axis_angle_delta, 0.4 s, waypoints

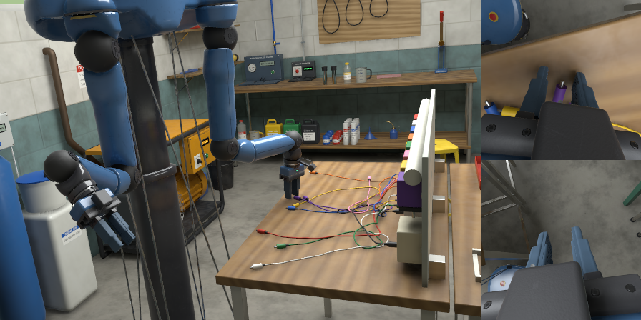R 392 -388 252, 65 20 -73, 30 -95 0, 28. L 77 498 22, -10 0 -99, -2 100 0, 34. Base. Camera 1319 -820 681, -73 63 -27, 67 74 -10

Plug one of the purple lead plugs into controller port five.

right position: 0.0 0.0 0.0
left position: 3.8 0.1 2.4; rotation: -0.02 1.00 0.00 22.1
base: 0.0 0.0 0.0
